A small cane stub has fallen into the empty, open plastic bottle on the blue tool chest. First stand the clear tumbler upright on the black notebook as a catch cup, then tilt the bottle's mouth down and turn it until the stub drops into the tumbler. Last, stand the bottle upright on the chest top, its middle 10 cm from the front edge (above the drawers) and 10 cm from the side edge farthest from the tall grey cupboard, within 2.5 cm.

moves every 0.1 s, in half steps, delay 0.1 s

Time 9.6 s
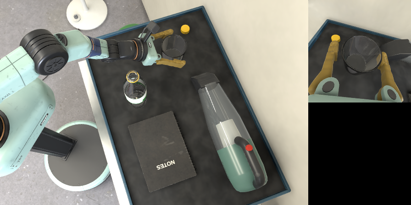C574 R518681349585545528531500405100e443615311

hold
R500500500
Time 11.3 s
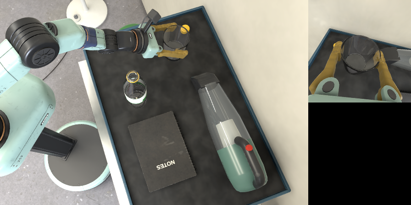C574 R519668349585545528531500405081e442605310

R560438474
R556436448500502498500
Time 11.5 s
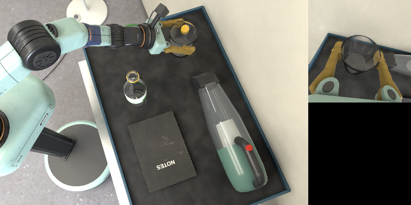C574 R525663349584546527531500405081e443605308

R548440428502504498500
R534448412500506500500
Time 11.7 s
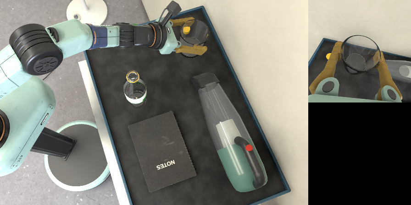C574 R531657344585546527531499405081e445602304

R522456404500508500500
R510468398500510498500
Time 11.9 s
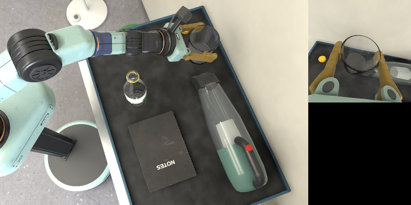C574 R535651335585546526529500404081e446598299

R500478396500510498500
R488490394500512500500
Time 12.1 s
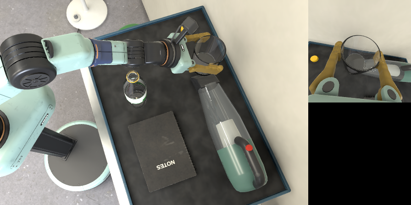C574 R537648327586546524527500404081e446593294

R474502394500514500500
R462516400500514500500
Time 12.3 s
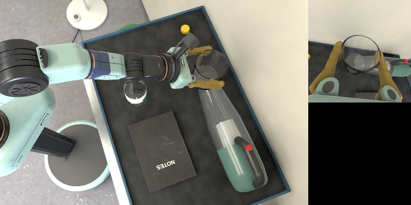C574 R536646313587546520523500403081e446588289

R454526406500516500500
R448534412500516500500
